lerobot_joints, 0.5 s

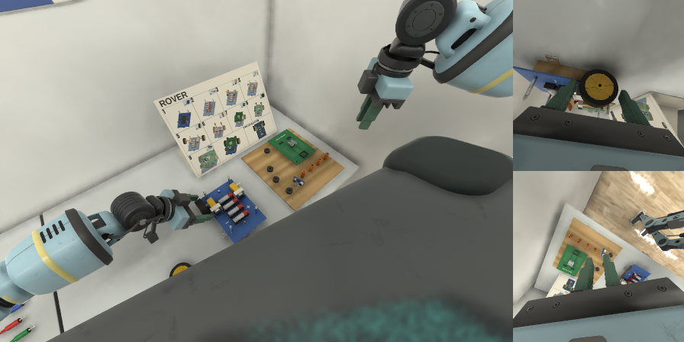R joints 69 85 -34 121 95 -105 -22, 355 -438 1067, 0 0 -100, -84 55 0, 19. L joints 78 31 -89 96 -110 39 166, 464 -1 805, 14 -62 -77, 98 22 0, 78. Torso joints 463. Base. Camera 143 -34 1371, 52 -27 -81, -46 -89 0
{"right_j1.pos": 68.8, "right_j2.pos": 84.9, "right_j3.pos": -33.6, "right_j4.pos": 120.8, "right_j5.pos": 95.3, "right_j6.pos": -105.3, "right_j7.pos": -22.0, "right_grip.pos": 17, "left_j1.pos": 77.5, "left_j2.pos": 30.6, "left_j3.pos": -89.0, "left_j4.pos": 96.0, "left_j5.pos": -110.2, "left_j6.pos": 39.3, "left_j7.pos": 165.8, "left_grip.pos": 71, "t1.pos": 462.9, "forward.pos": 0.0, "left.pos": 0.0, "turn_left.pos": 0.0}

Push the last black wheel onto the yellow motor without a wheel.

{"right_j1.pos": 68.8, "right_j2.pos": 84.9, "right_j3.pos": -33.6, "right_j4.pos": 120.8, "right_j5.pos": 95.3, "right_j6.pos": -105.4, "right_j7.pos": -21.9, "right_grip.pos": 17, "left_j1.pos": 78.5, "left_j2.pos": 33.9, "left_j3.pos": -88.0, "left_j4.pos": 100.2, "left_j5.pos": -109.4, "left_j6.pos": 40.7, "left_j7.pos": 166.2, "left_grip.pos": 71, "t1.pos": 462.9, "forward.pos": 0.0, "left.pos": 0.0, "turn_left.pos": 0.0}
